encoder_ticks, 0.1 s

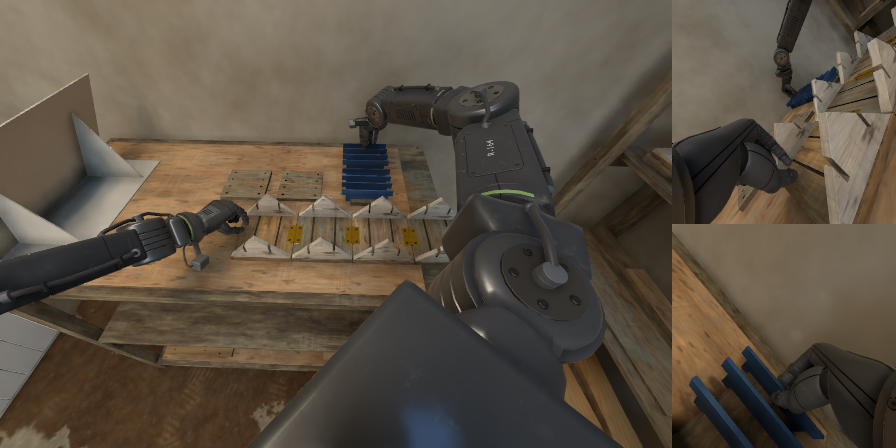R joints 96 67 -122 56 87 -36 34, 562 -627 46, 0 1 -100, 82 -58 -1, 1, tips 12 31 105, 18 46 107, 4 45 106, -10 42 103, -23 44 92. L joints 95 5 -127 77 45 10 55, 535 -164 58, 10 -41 -91, -22 88 -42, 0, tips 13 -30 105, 13 -49 105, 5 -37 62, -8 -34 56, -18 -33 50. Torso joints 721. Base. Head -44 50. Camera 109 -56 526, 45 -44 -77, -70 -72 0
3136,2810,662,2684,3039,1636,2430,1,12,31,105,18,46,107,4,45,106,-10,42,103,-23,44,92,3134,2102,608,2926,2562,2162,2674,0,13,-30,105,13,-49,105,5,-37,62,-8,-34,56,-18,-33,50,721,0,0,2048,1544,2622

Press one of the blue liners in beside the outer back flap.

3137,2810,662,2685,3039,1635,2430,1,14,44,100,17,40,103,4,44,105,-10,40,103,-23,42,92,3134,2103,608,2926,2561,2162,2673,1,13,-30,105,13,-49,105,5,-36,62,-8,-34,56,-18,-33,50,721,0,0,2048,1544,2622
